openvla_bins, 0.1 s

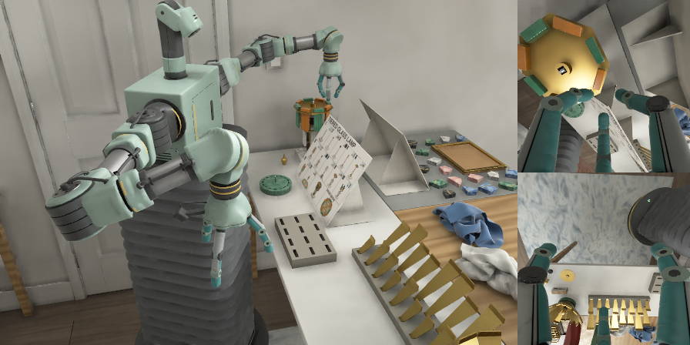R -59 168 927, 3 87 49, 28 -47 83, 142, tips 0 -82 147, 71 41 147, -71 41 147. L 299 -325 1887, 5 88 48, 97 -16 20, 40, tips 0 28 147, 24 -14 147, -24 -14 146. Base. Camera 969, -3 -87 -49

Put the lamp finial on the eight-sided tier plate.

128 128 128 128 128 128 255 128 128 128 128 128 128 128 128 128 128 129 125 127 114 122 71 128 128 128 128 128 128 128 128 128 128 128 128
